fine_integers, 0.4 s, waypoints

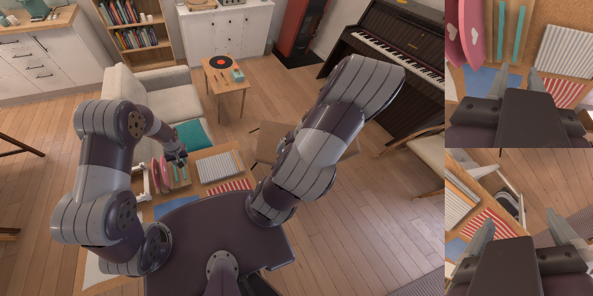R 245 -422 251, 0 1 -100, -48 -88 0, 94. L 386 74 179, -1 1 -100, 0 -100 -1, 36. Base. Camera 7 -22 859, 50 -16 -85, -30 -95 0
24537,-42197,25129,-30392,7737,100,9400,38646,7448,17922,-31311,31,175,3589,0,0,0

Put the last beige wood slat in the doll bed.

24542,-42229,25110,-30377,7733,101,9400,38186,-8491,15235,-31300,31,208,3589,8,-9,0
